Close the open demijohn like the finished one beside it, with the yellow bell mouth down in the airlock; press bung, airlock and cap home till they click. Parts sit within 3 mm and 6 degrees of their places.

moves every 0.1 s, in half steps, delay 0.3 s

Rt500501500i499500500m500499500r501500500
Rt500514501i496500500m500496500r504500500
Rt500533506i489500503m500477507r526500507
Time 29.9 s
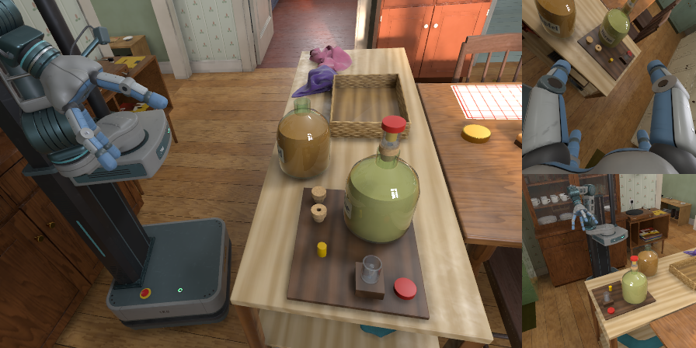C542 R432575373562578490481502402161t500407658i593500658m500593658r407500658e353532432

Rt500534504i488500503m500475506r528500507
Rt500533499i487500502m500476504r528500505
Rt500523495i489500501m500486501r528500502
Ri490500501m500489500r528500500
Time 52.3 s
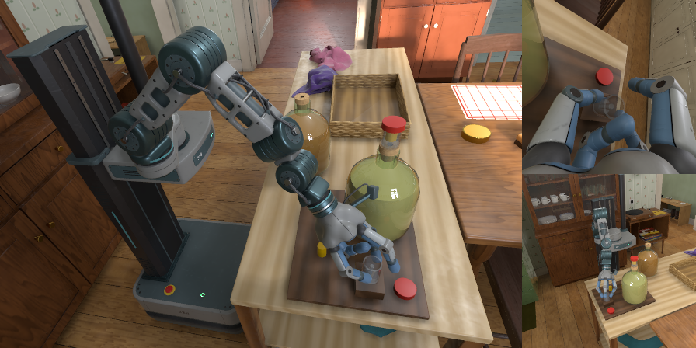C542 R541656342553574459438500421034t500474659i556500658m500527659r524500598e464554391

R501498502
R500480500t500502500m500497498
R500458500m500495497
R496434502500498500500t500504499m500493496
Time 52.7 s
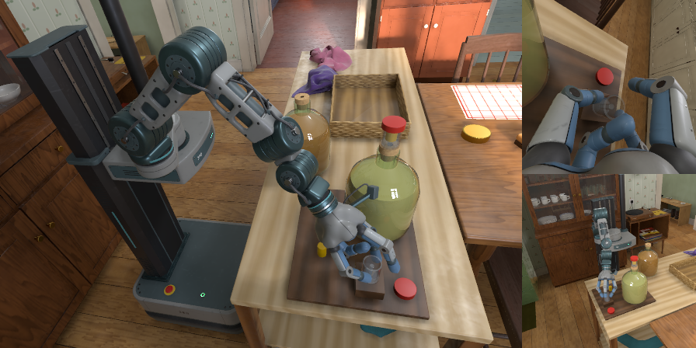C542 R541656342553574459438500421033t500475658i556500658m500526659r524500598e464554391

R492418511500492500500t500506498m500489494
R483410529500486500500t500509496m500487494
R474412549500484500500t500511495m500485493
R469422567501484502500
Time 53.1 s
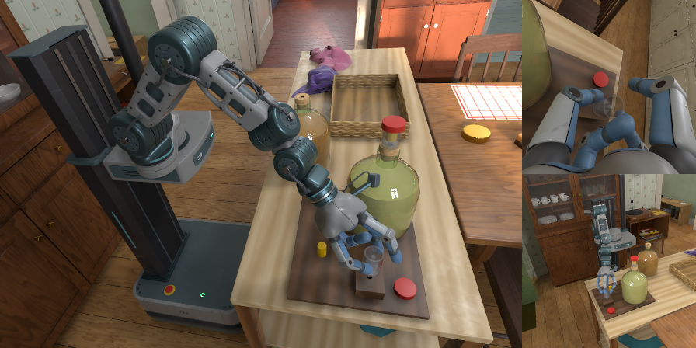C542 R541644343554574460440500420035t500473659i556500658m500527658r524500598e457547393

R466434578501484502500
R468442586500484500500t500502500m500495500
R469448592500484500500t500503499m500492500
R472454595501484502500t500504499m500489500
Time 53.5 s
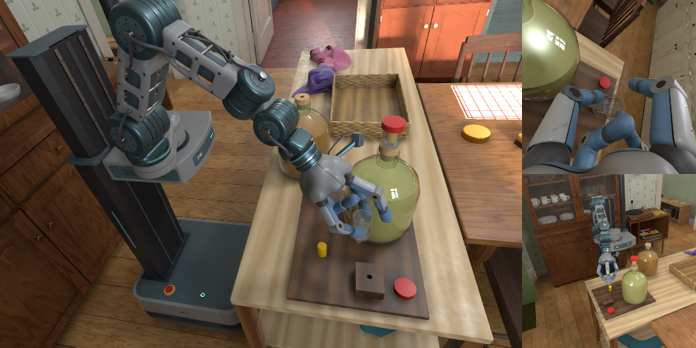C542 R534627356558574467450500413033t500475658i556500658m500527657r524500598e442537401

R476456598501486502500t500506498m500486498
R480458600501486502500t500507497m500483495
R483462603501484502500t500509496m500484492
R486464604501484502500
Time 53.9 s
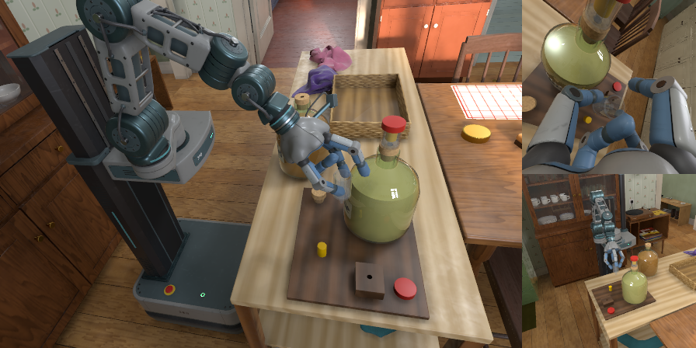C542 R528616376562574473460500408034t500474658i556500658m500527661r524500598e427532409

R488464603500486500500
R489462605500486500500t500503500m500497497
R490462604501486502500t500504499m500497496
R490464604501486502500t500506499m500497496
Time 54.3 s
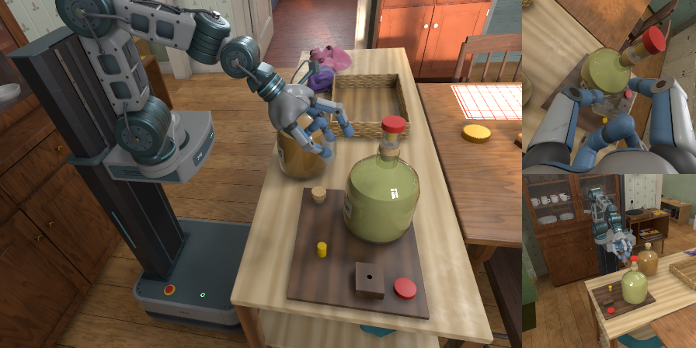C542 R525608398564574480470500404033t500474658i556500658m500526660r524500598e417531411

R490462604500486500500t500508497m500494495
R489462605500486500500t500508496m500490494e511500487
R488462603501488502500m500485494e522498491
R485466598503488501500e529500494
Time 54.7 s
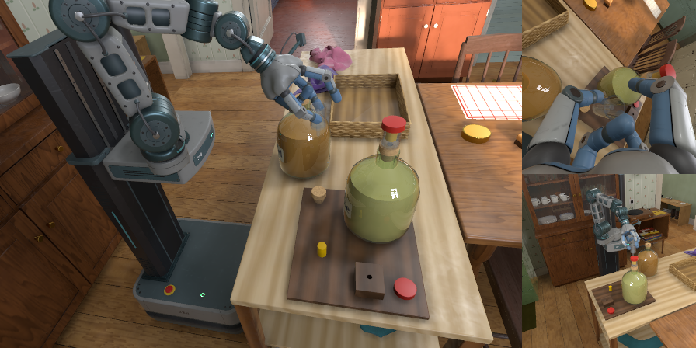C542 R522600420566574487480500402035t500476658i556500658m500529658r524500598e414532408

R491470592502486499500e529500496
R490478582500486500500
R489484571500486500500
R491498556500486500500
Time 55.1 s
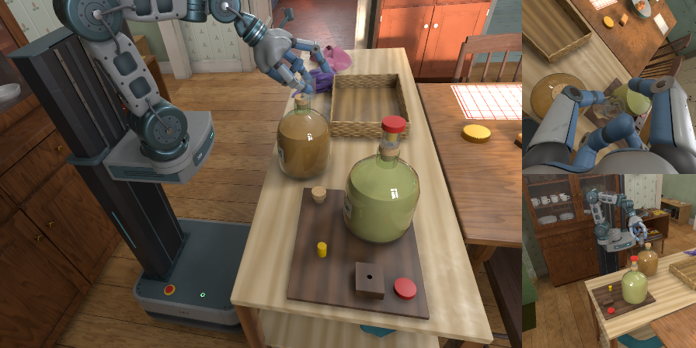C542 R519592441567574494490500401034t500475657i556500658m500528657r524500598e420532407

R492510542500486500500
R494516523500490500500
R499518512500494500500
R500512504
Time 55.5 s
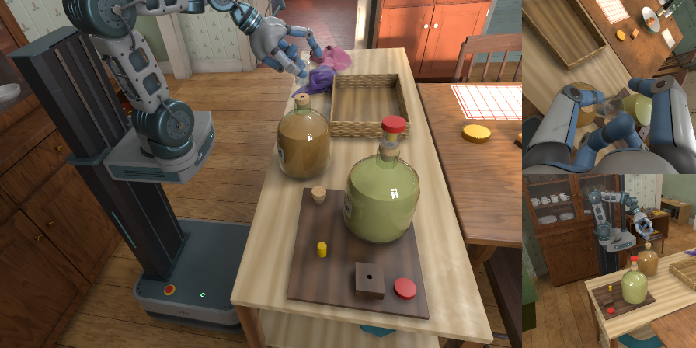C542 R517591454567574500500500400034t500475657i556500658m500528657r524500598e424532408

R500504500
hold
hold
R500500500
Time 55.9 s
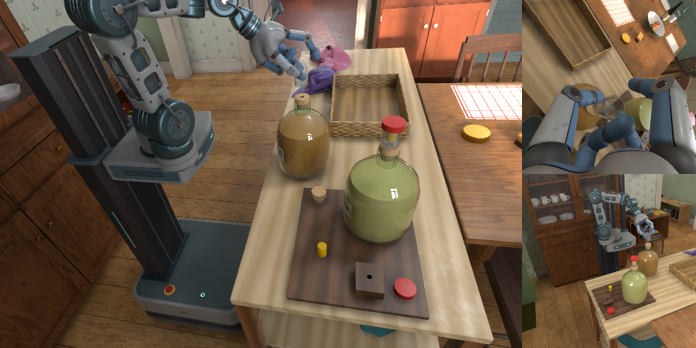C542 R517594455567574502503500400034t500475657i556500658m500528657r524500598e424531408

hold
R501502502
R501506502498500501500
R502510504
R501510502
R500510500
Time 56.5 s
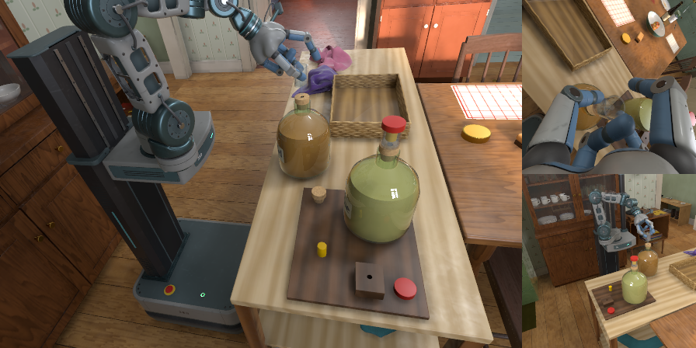C542 R517595455567574501503500400034t500475657i556500658m500528657r524500598e425531408

R499510498
R500510500
R500510500
R500510500
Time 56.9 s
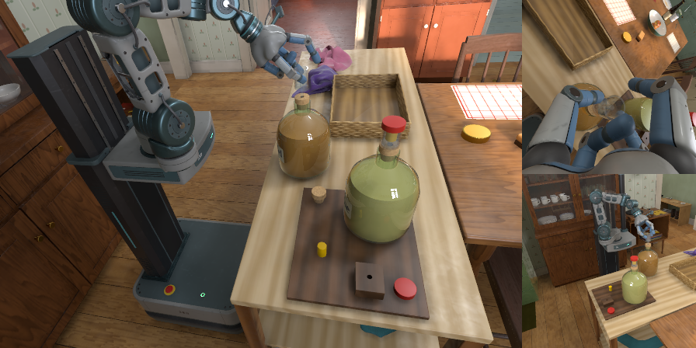C542 R517597456567575501502499400034t500475657i556500658m500528657r524500598e425531409

R500510500
R500510500
R500508500
R499508498
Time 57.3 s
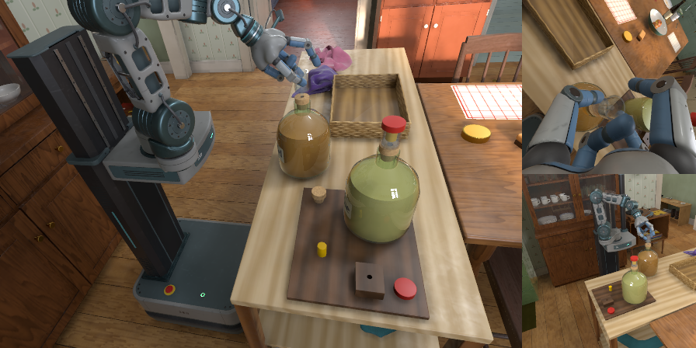C542 R517599456567575501503499400034t500475657i556500658m500528657r524500598e425531409

R499510498
R500510500
R500510500t500501500m500494501
R500508500t500502500m500490501
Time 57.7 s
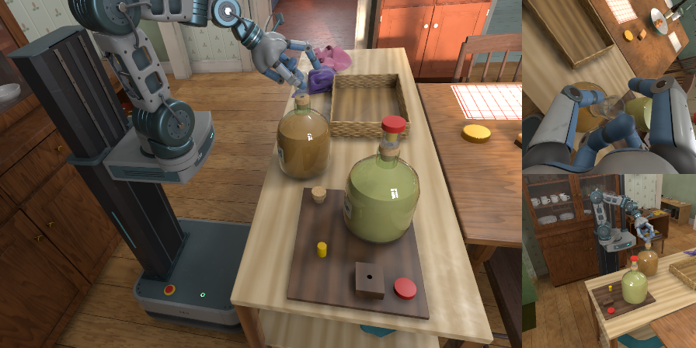C542 R517601456567575501503499400034t500475657i556500658m500528657r524500598e425531410

Rm500489501
Rt500504500m500486499
Rt500507499m500484495
Rt500509497m500485493
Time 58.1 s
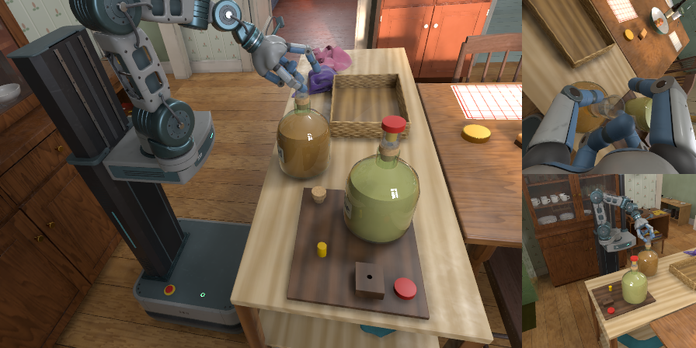C542 R517602455567574501502499400035t500474658i556500658m500527660r524500598e426531410

R502504504501498502500t500485498m500502497
Rt500483496m500511499
Rt500485494m500511498
Rt500489499m500516500
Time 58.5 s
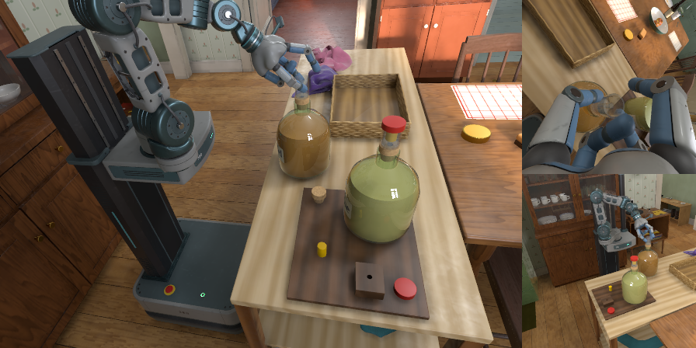C542 R517602455567575501503499400035t500472659i556500658m500526660r524500598e425531410

Rt500500502m500507500
Rt500504504m500501500
Rt500507502m500497499
hold
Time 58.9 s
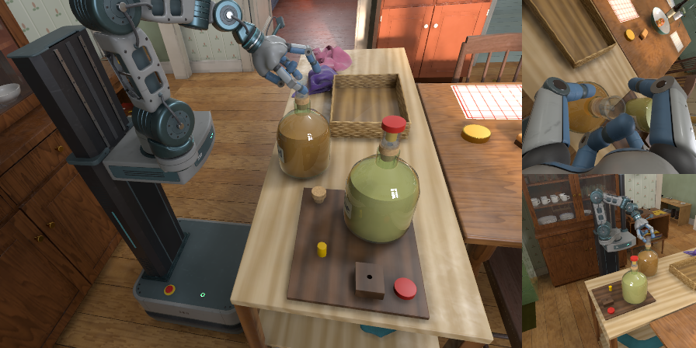C542 R517603456566575502503500400066t500455656i556500658m500540659r524500598e426531410

Rt500503500
Rm500499499
hold
hold
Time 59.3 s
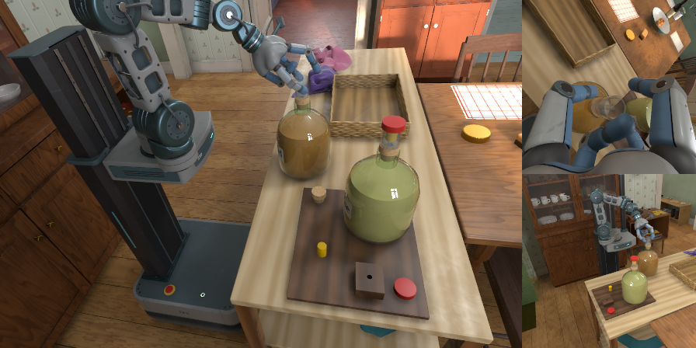C542 R517603456566575502503500400055t500463658i556500658m500537658r524500598e425531410

R499486498
R499472498
R499466498
R500470500
R500476500
R500482500501500497500
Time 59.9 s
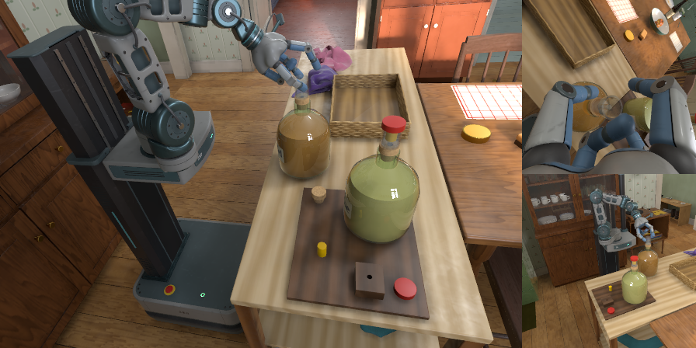C542 R517599455566575502503500400055t500463658i556500658m500537658r524500598e425531409

R499490498
hold
hold
R501500502
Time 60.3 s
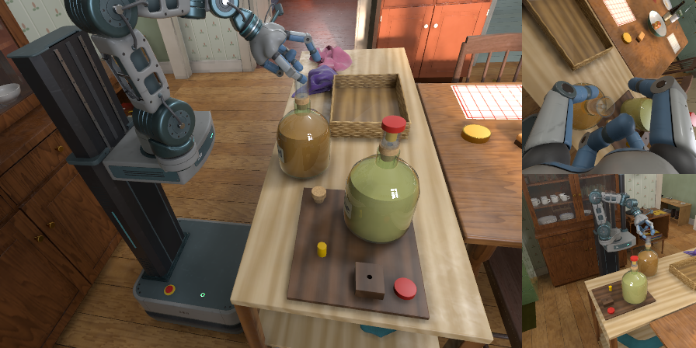C542 R517594455567574502503500400055t500463658i556500658m500537658r524500598e424532408

Rt500511500m500489500
Rt500519500m500489502
Rm500488501
Rm500488500
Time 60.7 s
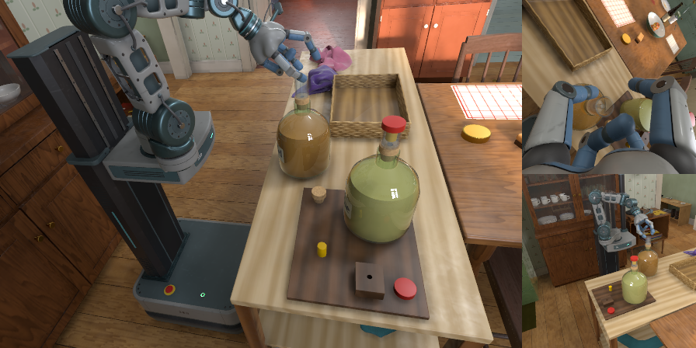C542 R517594455567574502503500400052t500465658i556500658m500535658r524500598e424532408

Rm500491499
R499500498
Rm500497499
hold
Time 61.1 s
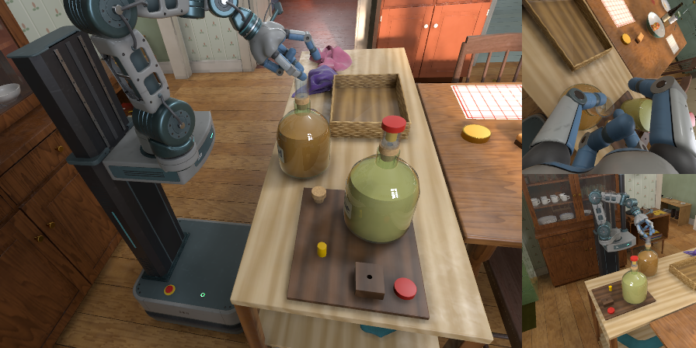C542 R517594455567574502503500400020t500482658i556500658m500521658r524500598e424532408

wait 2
R500508500
R500516500
R500518500
R500524500499500503500
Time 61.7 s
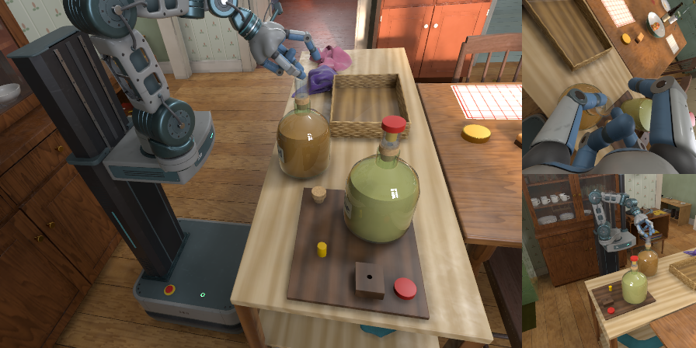C542 R517594455567574502503500400017t500482658i556500658m500518658r524500598e424532408

R500532500
R500536500
R500540500t500499500m500499501
R501542502m500499502
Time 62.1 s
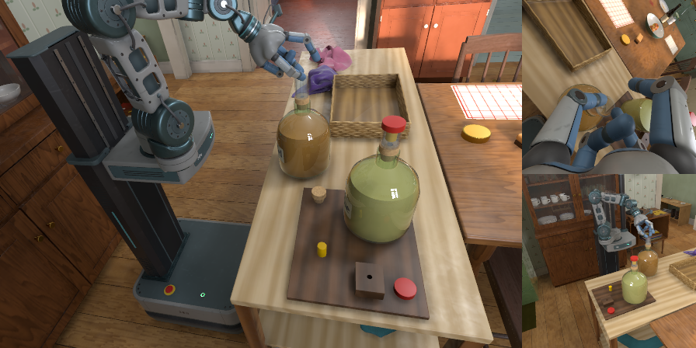C542 R517595455568573502503501400017t500482657i556500658m500518657r524500598e424531408

R501534502m500498503
R501524502
R502516504
R502508504t500502500m500503500
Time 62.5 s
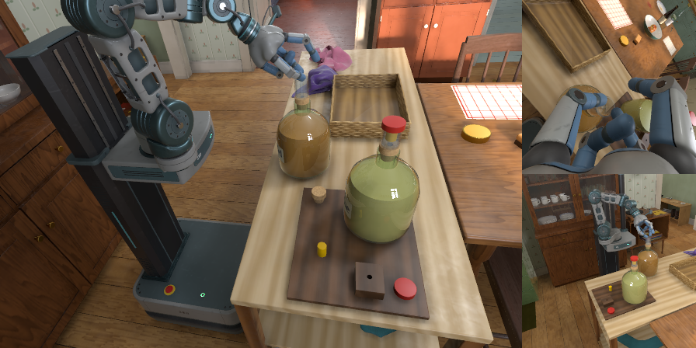C542 R517595455570572502502501400017t500482657i556500658m500518657r524500598e424531407

R503506505t500504500m500505499
Rt500502500m500508499
R501506502m500506498
Rt500497501m500503499
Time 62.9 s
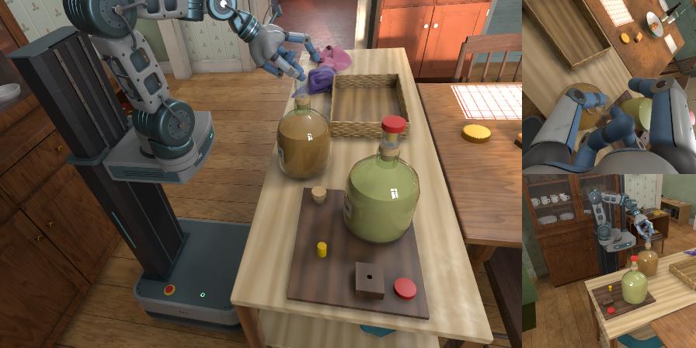C542 R517595455568574501503499400016t500482657i556500658m500517658r524500598e424532408

R500506496t500487501m500511499
Rt500482497m500511500
Rt500485495
Rt500482496m500505501
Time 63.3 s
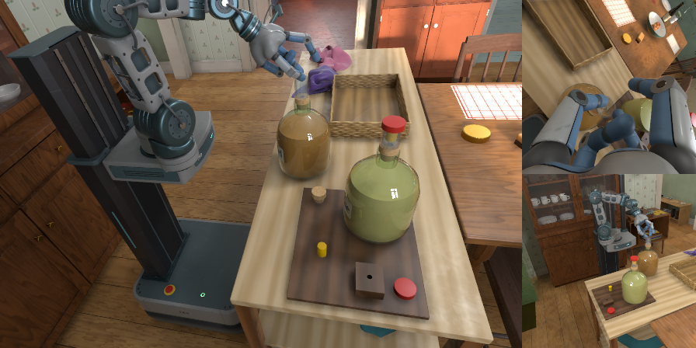C542 R517595456567574502503500400020t500484657i556500658m500523656r524500598e424532408

Rt500494502m500501501
Rt500499504
Rt500504505
Rt500504502
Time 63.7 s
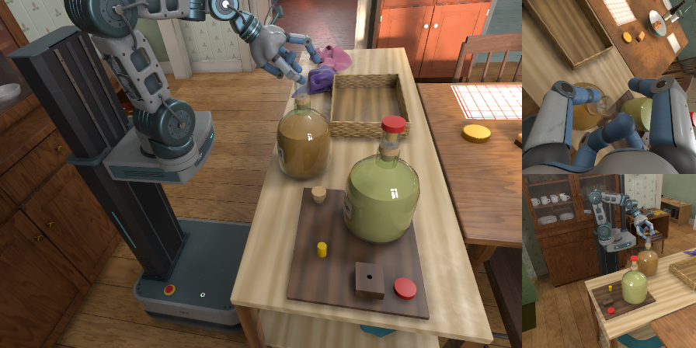C542 R517596455567575502503500400049t500465652i556500658m500533656r524500598e424532408

hold
hold
hold
R501476497500504500500
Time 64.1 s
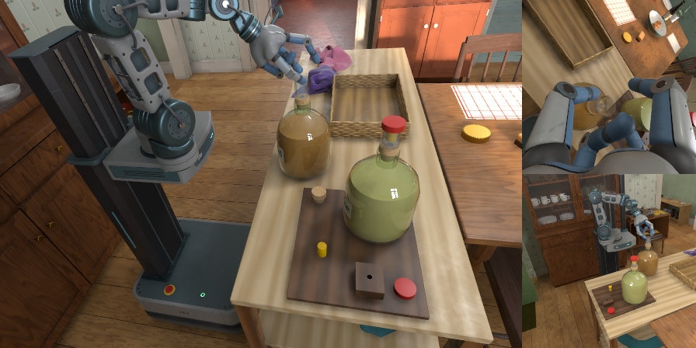C542 R517596455567575502503500400047t500467657i556500658m500533657r524500598e424532408

R501454488500508500500
R501458459500514500500
R502476425501520502500
R502500402501522502500
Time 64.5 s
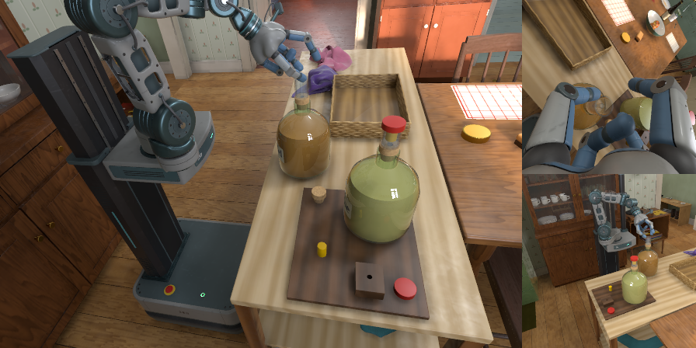C542 R517591454567574500500500400046t500467657i556500658m500533657r524500598e424532407

R503518397500520500500
R503534397500518500500
R502544402500516500500
R500554408498516501500
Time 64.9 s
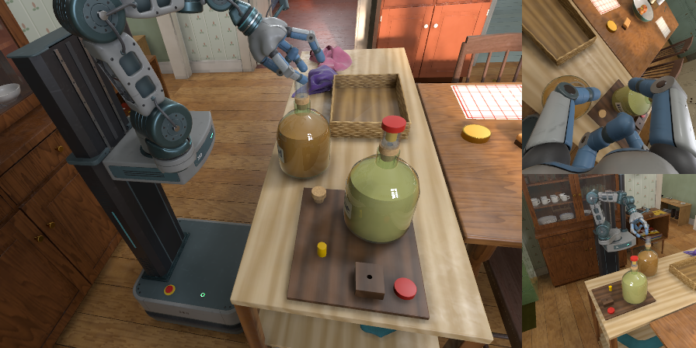C542 R518590435565575491486500401046t500467657i556500658m500533657r524500598e417532405

R500562412498516501500
R500568417500516500500
R501572419500516500500
R500574421500516500500
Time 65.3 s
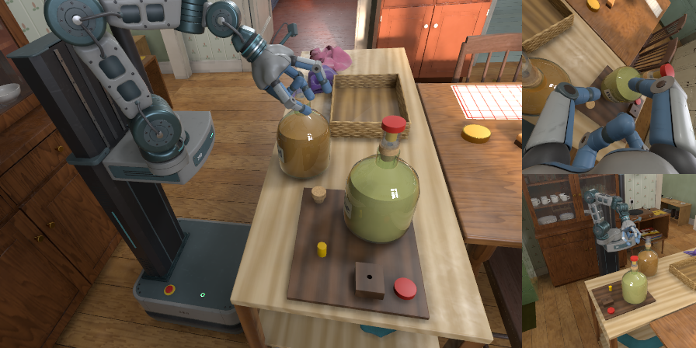C542 R518601415563575483474500403046t500467657i556500658m500533657r524500598e412532408

R500576421500516500500
R498576422500516500500
R500576421500516500500
R500574421500514500500e562512486
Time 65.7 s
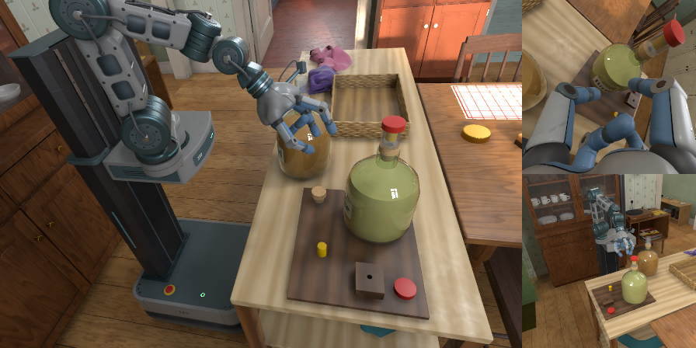C542 R518615400561576476464500407046t500467657i556500658m500533657r524500598e415531411

R500572421500514500500e563520479
R499572424500514500500e564524476
R505570430500514500500
R503566440498514501500
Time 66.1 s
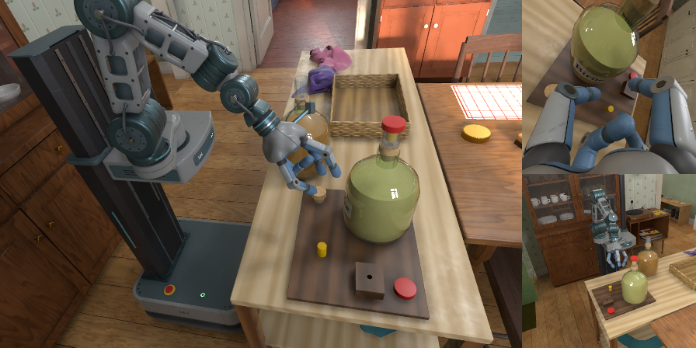C542 R518633380557576469452500412046t500467657i556500658m500533657r524500598e430533409

R499562451498514501500
R501556468498512501500
R502550481500510500500
R502540490500508500500
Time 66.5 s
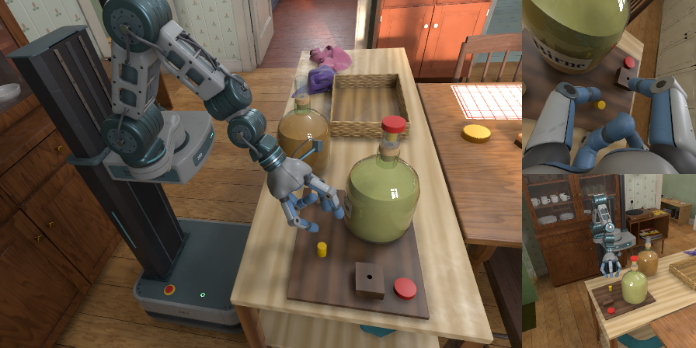C542 R518648367553577464443500418046t500467657i556500658m500533657r524500598e444539404

R502530495
R501516497
R500504500499502498500
hold
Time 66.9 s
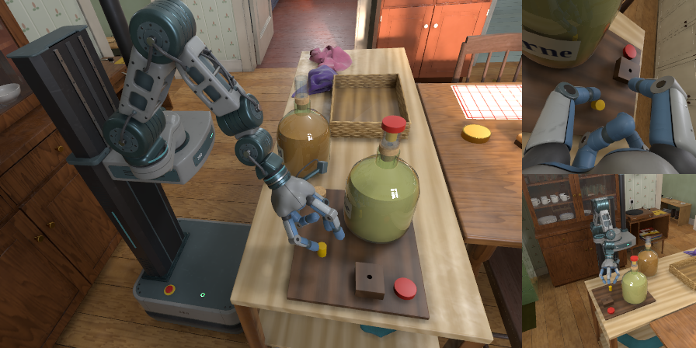C542 R518657364550577461439500421046t500467657i556500658m500533657r524500598e453544402

hold
R501514502
R499528503
R501532502
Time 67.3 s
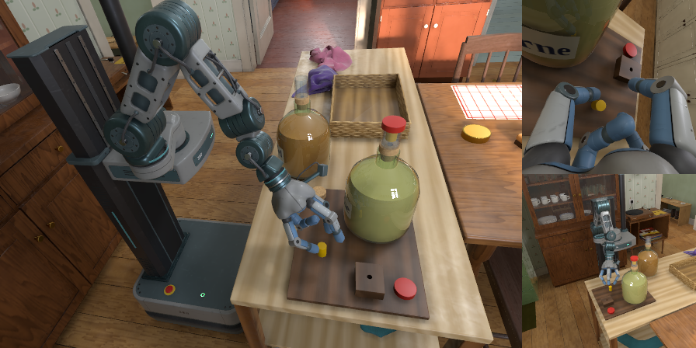C542 R518657364551576460438500422046t500467657i556500658m500533657r524500598e453544402

R501528502
R501520502
R500514500
hold
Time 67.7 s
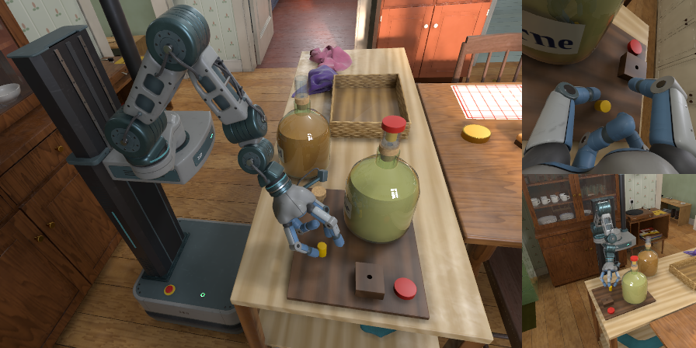C542 R518663364550577460438500422046t500467657i556500658m500533657r524500598e458548402

hold
hold
Rt500511500m500489501
Rt500515500
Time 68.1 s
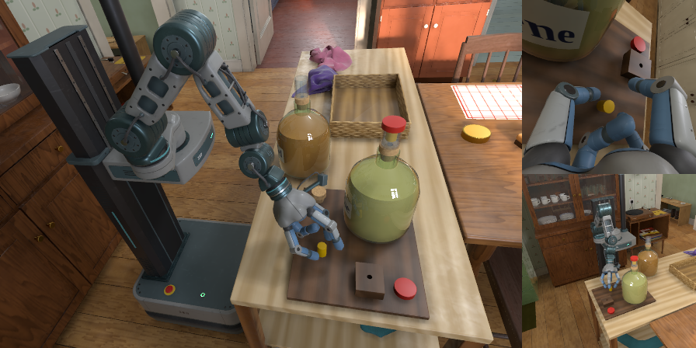C542 R518665364551576460438500422046t500467657i556500658m500533657r524500598e460549401

Rm500488501
Rm500492500
hold
Rm500496499
Rm500494498
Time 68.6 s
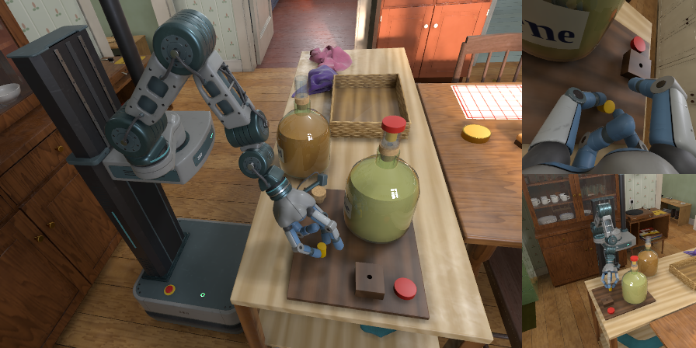C542 R518665364551576460438500422022t500481657i556500658m500522658r524500598e460549401

Rt500502500m500492497
Rt500503499m500491496
Rt500504499m500490495
Rt500506498m500491495
hold
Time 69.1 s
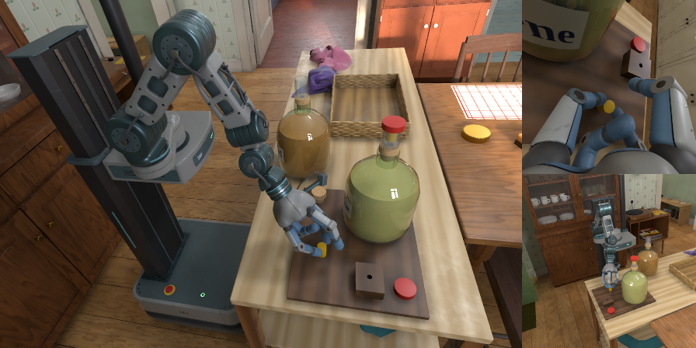C542 R518665364551576460438500422019t500481658i556500658m500518658r524500598e460549401

R500498500
R500482500501498502500
R500462504501496502500
R498440514500490500500
